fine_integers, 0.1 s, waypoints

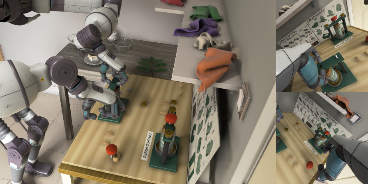R 687 -276 231, 2 1 -100, 93 37 2, 29, tips 24 24 134, 25 92 135, 8 54 93. L 624 34 169, 3 0 -100, -100 -5 -3, 14, tips 25 -34 133, 27 -80 136, 9 -56 79. Base. Camera 936 -907 841, -16 80 -58, 97 24 6
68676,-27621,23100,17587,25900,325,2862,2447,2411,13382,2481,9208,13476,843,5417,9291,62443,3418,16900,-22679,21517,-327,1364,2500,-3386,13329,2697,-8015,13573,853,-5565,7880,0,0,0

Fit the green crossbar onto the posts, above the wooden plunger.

68660,-27596,23083,17587,25902,324,2861,2441,2415,13386,2482,9185,13568,845,5419,9304,62468,3422,16985,-22704,21499,-327,0,2603,-3887,13123,2796,-7414,13375,855,-5575,7882,25,-2,0
